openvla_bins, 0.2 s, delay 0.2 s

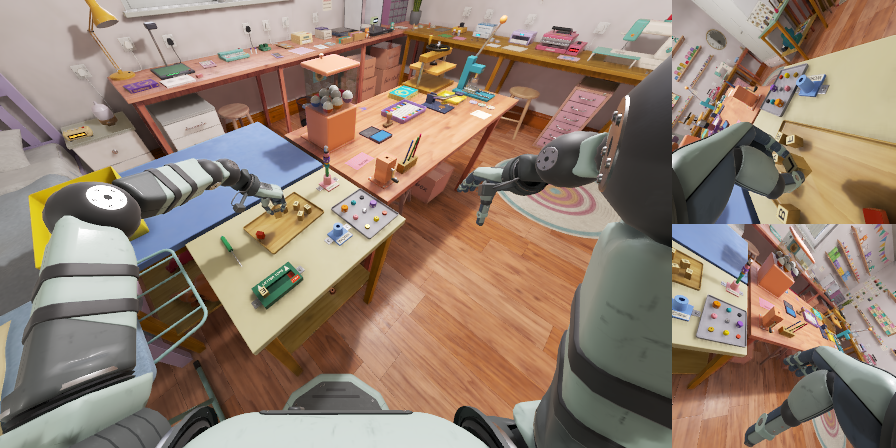R 294 -44 488, 0 64 77, 0 -77 64, 81, tips 13 -10 103, 18 89 104, 3 90 105, -11 90 102. L -192 -43 730, -1 63 78, -91 32 -28, 10, tips 13 -23 104, 13 -54 105, 6 -37 55, -9 -34 50. Camera 616, 0 -64 -77

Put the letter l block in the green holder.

128 128 128 128 128 128 255 128 128 128 128 128 128 128 128 128 128 128 128 129 139 119 129 108 106 0 128 128 128 128 128 128 128 128 128 128 128 128
